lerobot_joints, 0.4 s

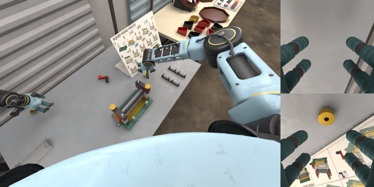R joints 87 22 -124 73 66 -46 -9, 612 -161 77, 43 -8 -90, 19 98 0, 50, tips 19 -34 131, 19 33 131, -19 34 131, -19 -34 131. L joints 74 81 -105 92 -107 42 64, 475 487 89, 34 7 -94, 69 66 30, 49, tips 19 33 131, 19 -33 131, -19 -32 131, -19 32 131. Torso joints 841. Base. Camera 117 -12 672, 46 -10 -88, -21 -98 0
{"right_j1.pos": 86.6, "right_j2.pos": 22.1, "right_j3.pos": -124.4, "right_j4.pos": 73.3, "right_j5.pos": 66.3, "right_j6.pos": -46.1, "right_j7.pos": -8.7, "right_grip.pos": 45, "right_thumb_x.pos": 18.6, "right_thumb_y.pos": -33.5, "right_thumb_z.pos": 131.1, "right_index_x.pos": 18.6, "right_index_y.pos": 32.8, "right_index_z.pos": 130.6, "right_middle_x.pos": -18.6, "right_middle_y.pos": 33.5, "right_middle_z.pos": 130.8, "right_ring_x.pos": -18.6, "right_ring_y.pos": -33.7, "right_ring_z.pos": 130.6, "left_j1.pos": 74.0, "left_j2.pos": 80.8, "left_j3.pos": -104.7, "left_j4.pos": 92.4, "left_j5.pos": -106.9, "left_j6.pos": 41.7, "left_j7.pos": 63.5, "left_grip.pos": 44, "left_thumb_x.pos": 18.6, "left_thumb_y.pos": 32.8, "left_thumb_z.pos": 131.1, "left_index_x.pos": 18.6, "left_index_y.pos": -32.5, "left_index_z.pos": 130.6, "left_middle_x.pos": -18.6, "left_middle_y.pos": -32.5, "left_middle_z.pos": 130.6, "left_ring_x.pos": -18.6, "left_ring_y.pos": 32.5, "left_ring_z.pos": 130.6, "t1.pos": 840.8, "forward.pos": 0.0, "left.pos": 0.0, "turn_left.pos": 0.0}

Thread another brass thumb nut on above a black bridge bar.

{"right_j1.pos": 86.4, "right_j2.pos": 22.0, "right_j3.pos": -124.4, "right_j4.pos": 73.0, "right_j5.pos": 66.3, "right_j6.pos": -45.9, "right_j7.pos": -8.7, "right_grip.pos": 45, "right_thumb_x.pos": 18.6, "right_thumb_y.pos": -33.3, "right_thumb_z.pos": 131.1, "right_index_x.pos": 18.6, "right_index_y.pos": 32.9, "right_index_z.pos": 130.6, "right_middle_x.pos": -18.6, "right_middle_y.pos": 33.9, "right_middle_z.pos": 130.8, "right_ring_x.pos": -18.6, "right_ring_y.pos": -34.0, "right_ring_z.pos": 130.6, "left_j1.pos": 65.8, "left_j2.pos": 78.0, "left_j3.pos": -101.3, "left_j4.pos": 69.2, "left_j5.pos": -82.7, "left_j6.pos": 30.4, "left_j7.pos": 84.3, "left_grip.pos": 45, "left_thumb_x.pos": 18.5, "left_thumb_y.pos": 33.6, "left_thumb_z.pos": 131.1, "left_index_x.pos": 18.6, "left_index_y.pos": -32.9, "left_index_z.pos": 130.7, "left_middle_x.pos": -18.6, "left_middle_y.pos": -33.4, "left_middle_z.pos": 130.6, "left_ring_x.pos": -18.6, "left_ring_y.pos": 33.0, "left_ring_z.pos": 130.6, "t1.pos": 842.2, "forward.pos": 0.0, "left.pos": 0.0, "turn_left.pos": 0.0}
